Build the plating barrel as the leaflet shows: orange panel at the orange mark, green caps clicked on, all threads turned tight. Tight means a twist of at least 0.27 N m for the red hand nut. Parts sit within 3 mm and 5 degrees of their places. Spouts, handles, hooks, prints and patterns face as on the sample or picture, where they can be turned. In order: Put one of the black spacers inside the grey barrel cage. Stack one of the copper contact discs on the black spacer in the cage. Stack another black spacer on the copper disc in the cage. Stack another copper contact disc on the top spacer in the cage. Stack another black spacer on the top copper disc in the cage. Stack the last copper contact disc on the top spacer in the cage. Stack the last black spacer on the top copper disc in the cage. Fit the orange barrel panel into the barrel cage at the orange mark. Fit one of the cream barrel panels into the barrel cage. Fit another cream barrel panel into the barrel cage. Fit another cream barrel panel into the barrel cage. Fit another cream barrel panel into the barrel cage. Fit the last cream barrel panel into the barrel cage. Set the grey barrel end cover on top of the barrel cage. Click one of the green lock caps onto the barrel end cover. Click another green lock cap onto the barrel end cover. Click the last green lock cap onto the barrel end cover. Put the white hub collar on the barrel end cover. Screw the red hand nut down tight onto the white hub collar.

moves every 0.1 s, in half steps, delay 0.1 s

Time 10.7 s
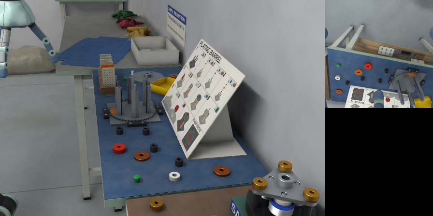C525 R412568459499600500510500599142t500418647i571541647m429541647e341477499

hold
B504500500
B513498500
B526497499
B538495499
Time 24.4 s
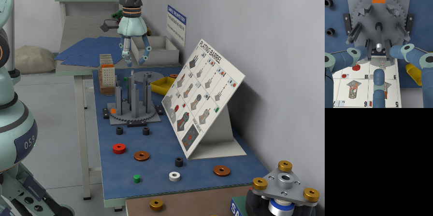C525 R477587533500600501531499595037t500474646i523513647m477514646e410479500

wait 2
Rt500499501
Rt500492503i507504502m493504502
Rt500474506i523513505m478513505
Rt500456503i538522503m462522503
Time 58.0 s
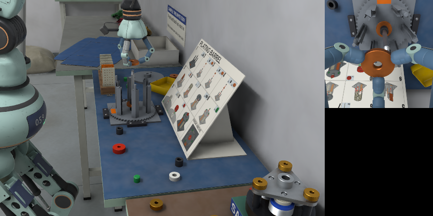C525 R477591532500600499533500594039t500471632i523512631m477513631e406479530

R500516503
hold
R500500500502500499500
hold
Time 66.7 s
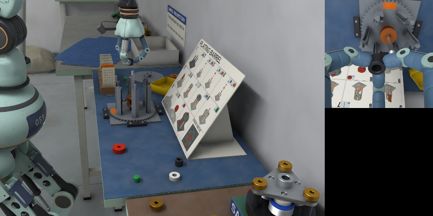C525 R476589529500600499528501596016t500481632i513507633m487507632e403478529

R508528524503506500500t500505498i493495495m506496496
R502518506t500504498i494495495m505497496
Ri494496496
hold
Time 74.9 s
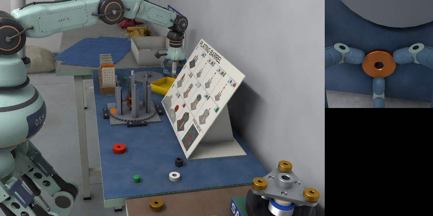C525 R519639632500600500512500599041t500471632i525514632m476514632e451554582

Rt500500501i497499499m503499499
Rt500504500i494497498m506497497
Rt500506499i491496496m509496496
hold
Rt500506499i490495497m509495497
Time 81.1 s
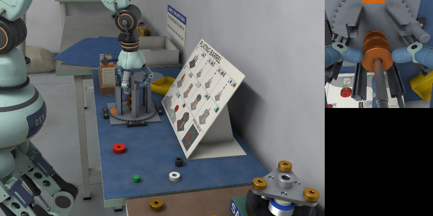C525 R477614534504599510532489594047t500466634i527514633m473514633e419485528

R500450500
R500426500
R498416501m500501500
R500418500
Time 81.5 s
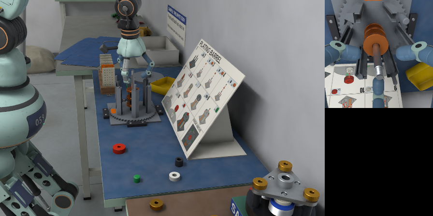C525 R477600534504599510532489594052t500466635i530517635m470517635e409480529

R500440500
R500462500i500501500
R500484500
hold
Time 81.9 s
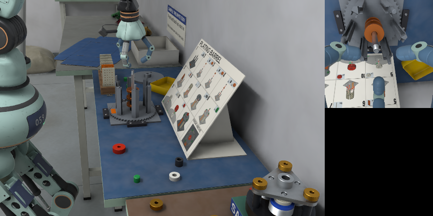C525 R477590534504599510532489594053t500466635i530517635m470517635e403478529

hold
R500500500t500500501
Rt500494505i505503505m495503505
Rt500480511i518510511m482511511
Rt500465511i531518512m469518512
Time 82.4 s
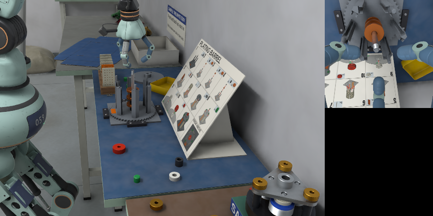C525 R477590534504599510532489594059t500462638i532519638m468519638e403478529

Rt500464507i531517507m469518507
Rt500471501i525514501m475514501
hold
hold
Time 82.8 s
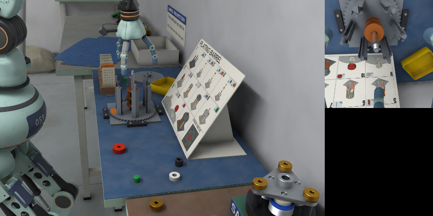C525 R477590534504599510532489594140t500421648i567539648m433539648e404478529

hold
R504490492t500506500i495497500m505497500
R508482484500502500500t500513500i490494500m510494500
R515486469498506501500i490495499
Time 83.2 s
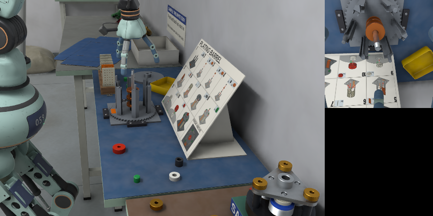C525 R478588532504599510532489594135t500424647i565538647m434538647e403478528

R520492456498506501500t500509499i491495499m508495499
R522498449498506501500t500506499i491495499m509495499
R522502449498506501500t500505500i490494500m509495500
R522506449497508500500t500505500i489494500m510494500
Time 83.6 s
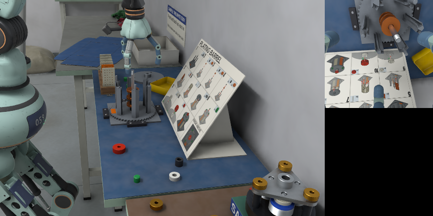C525 R482588523503600509537490593113t500434647i555532646m444532647e406479527

R522508449497508500500t500507500i489493500m511494500
R524510451497506500500t500508500i489494500m510494500
R524512451498506501500t500508500i489494500m510494500
R522512452498506501500t500508500i489494500m510494500
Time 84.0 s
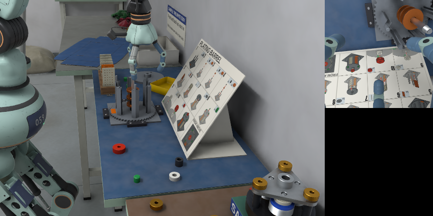C525 R487589512504600507541492591089t500442647i543525646m456525647e412481524

R521512450497506500500t500508500i490494500m510494500
R521514450497506500500t500509500i490494500m511494500
R522514452497508500500t500511500i490494500m511494500
R523516454498506501500t500512500i491495500m511494500
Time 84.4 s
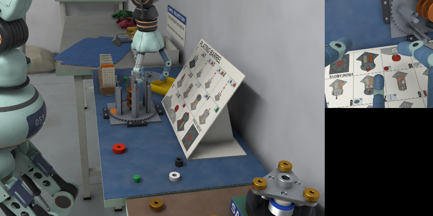C525 R492592501503600506546493589064t500452647i531518646m468519647e418485520

R522518452498506501500t500512500i496498500m505497500
R522518452497506500500t500512500i497498500m504498500
R522516452497506500500t500509500i500499500m501499500
R520518453498506501500t500503499i494496498m507496498
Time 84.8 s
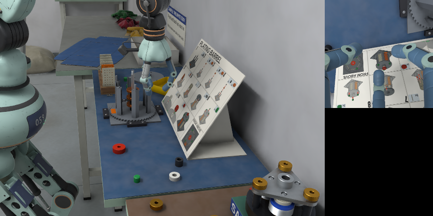C525 R497596491503600505550494587044t500467647i524514646m475514647e424489515

R520520453498508501500t500504500i499499500m501499500
R520522453497508500500t500504499i496498499m505498498
R520522453497506500500t500508498i492496497m508496497
R522524455498506501500t500501500i499500500m501500500
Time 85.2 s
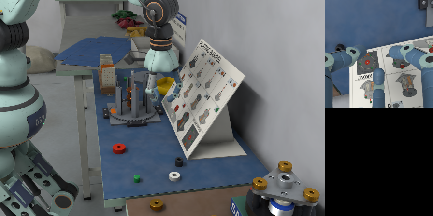C525 R502601481502600504554496584035t500473646i521512646m479512646e430495510

R522524455498506501500t500500501i503502502m496502502
R520526456497506500500i506503502m494503502
R518526457497506500500
R518528457498508501500
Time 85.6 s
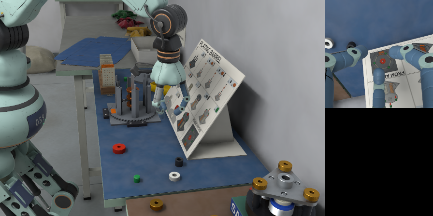C525 R507607470502600502559497581036t500474647i523513646m478513646e437503503

R520530459498508501500
R520532459497506500500
R518534460497506500500
R517538463498506501500
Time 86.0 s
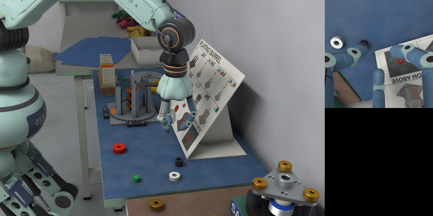C525 R510613462501600501562498578037t500474647i523513646m477513646e441510499

R517540465498506501500
R513544471498506501500
R511546477499506498500
R507542485499506498500
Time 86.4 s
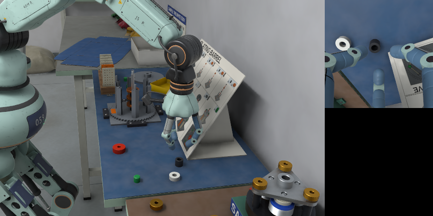C525 R514622455500600501566500575037t500474647i523513646m477513646e446519494

R504530492
R500516497498502501500
hold
hold
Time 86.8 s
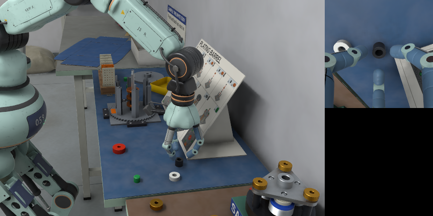C525 R514628453500600500568500573037t500474647i523513646m477513646e448524492

R501512502
R501524502
R501530502
R500526500
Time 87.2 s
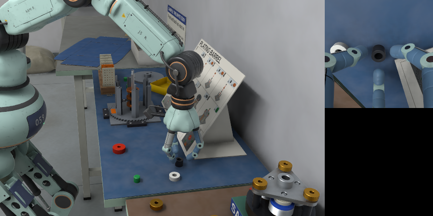C525 R514631453500600500568500573037t500474647i523513646m477513646e449526492

R500514500
hold
hold
Rt500505500i496498500m504498500
hold
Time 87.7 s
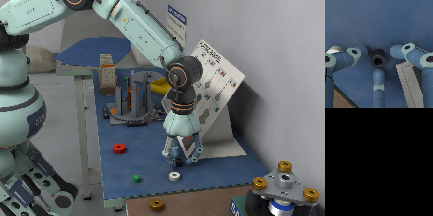C525 R514634453500600500568500573037t500474647i523513646m477513646e450528492

Rt500505500m504498500
Rt500505500i496498500m504498500
Rt500505500i496498500m504498500
Rt500505500i496498500m504498500
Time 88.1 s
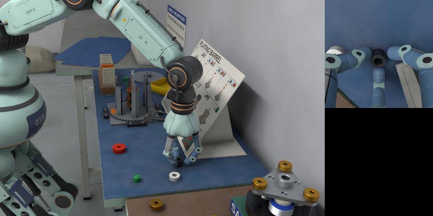C525 R514634453500600500568500573025t500481647i519511646m482511647e450528492

Rt500505500i496498500m504497500
Rt500505500i496498500m504497500
Rt500501500i499500500m501499500
R500502500t500505497i494497497m506496496
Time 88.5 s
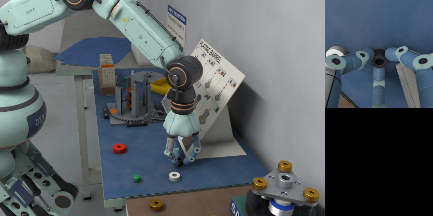C525 R514633453500600500568500573019t500484647i516509647m484509647e450528492

Rt500509495i489493494m511493493
Rt500511494i487492492m514492492
R500498500
R500486500
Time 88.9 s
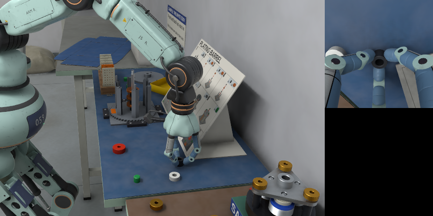C525 R514634453500600500568500573016t500485646i515509646m485509646e450528492

R500470503i488493494
R495448514500496500500
R487428527500492500500
R477420546500490500500
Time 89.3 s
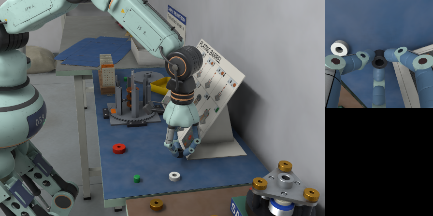C525 R513623456500600500566500575016t500486646i515509646m485509646e446520495

R470422564500488500500
R465430575500486500500
R464436580501486502500
R462442584501488502500
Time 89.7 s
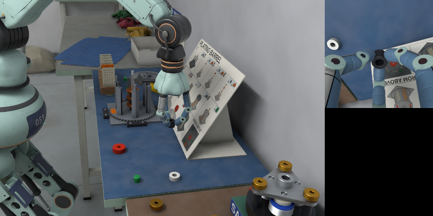C525 R506607471501600499558500581016t500486646i515509646m485509646e437502505

R461448585501488502500
R459454587501488502500
R458456589501488502500
R458460592501488502500
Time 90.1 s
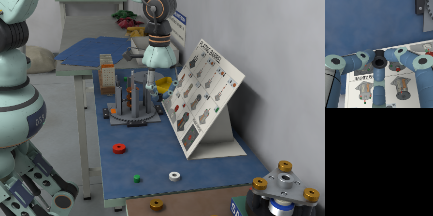C525 R498598488501600499552500586016t500486646i515509646m485509646e429493513

R458464592501486502500
R459466594503486500500
R459470594503488500500
R458476595501488502500
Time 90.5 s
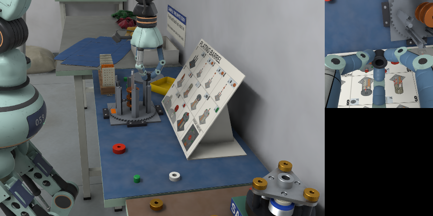C525 R489590508501600500543500590016t500486646i515509646m485509646e416484523

R455482594501488502500
R458492589501488502500
R466502579501490502500
R477514554501492502500
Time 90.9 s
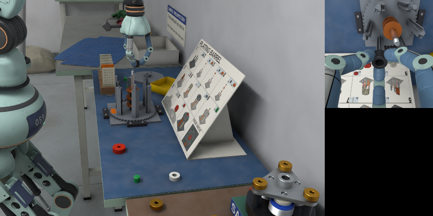C525 R479587528500600499534501594016t500486646i515509646m485509646e406479528

R489520525
R497514510
R500504503
R500500500502500499500
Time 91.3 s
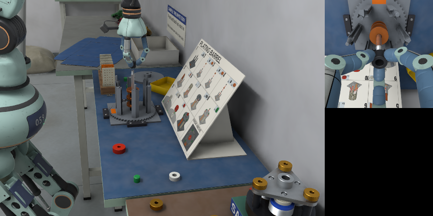C525 R477590533500600500532500595016t500486646i515509646m485509646e405478530

hold
hold
R500510497
R500518497
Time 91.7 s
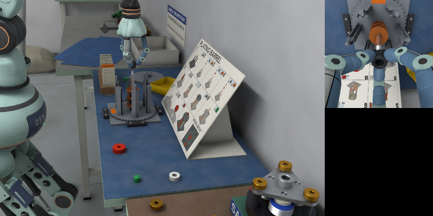C525 R477590533500600500532500595016t500486646i515509646m485509646e405478530

R500524497
R500526500
R500532500
R500540500
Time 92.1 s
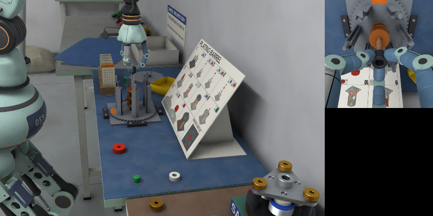C525 R477596533500600500532500595016t500486646i515509646m485509646e407479530

R502552499
R500560500
R500550500
R500530500
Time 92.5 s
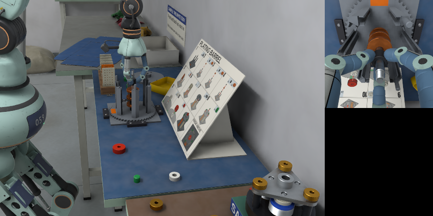C525 R477607533500600500532500595016t500486646i515509646m485509646e414482530

R500514500
hold
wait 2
R500498500t500505498i494496497m507496497
Rt500501500i499500500m501500500
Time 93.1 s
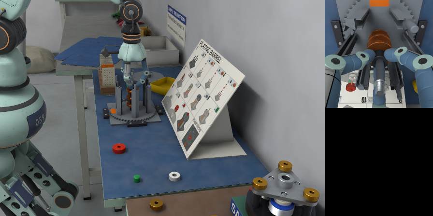C525 R477610533500600500532500595016t500486646i515509646m485509646e417484530

R500498500t500498500i502501500m498501500
R500496500t500496500i503502500m496502500
R500490500t500489500i508504500m492504500
R500478500t500489500i508505500m492504500
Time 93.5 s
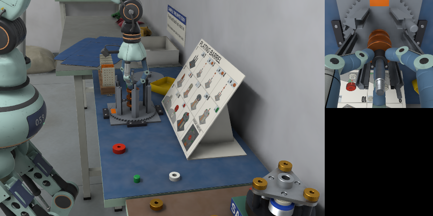C525 R477609533500600500532500595021t500483646i517510646m483510646e417483530

R500452500t500493500i505503500m495502500
R498430501i502501500
R494418512500502500500
R487422527500506500500
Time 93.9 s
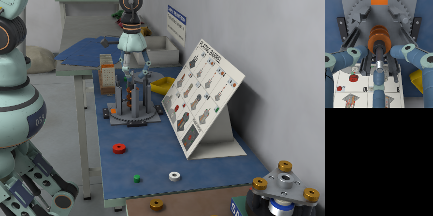C525 R477599533501600500532500595038t500473647i523514646m477513647e410480530

R474446553500512500500
R462476577501518502500
R456496589501520502500
R454504590501520502500
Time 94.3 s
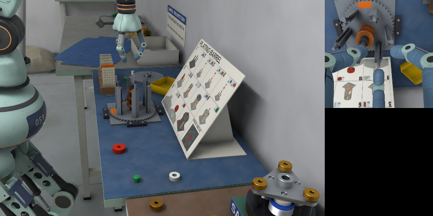C525 R470588546501600500542500591038t500473647i523514646m477513647e398476531

R454510590501522502500
R456514589501522502500
R456520589501520502500
R456526589503522500500
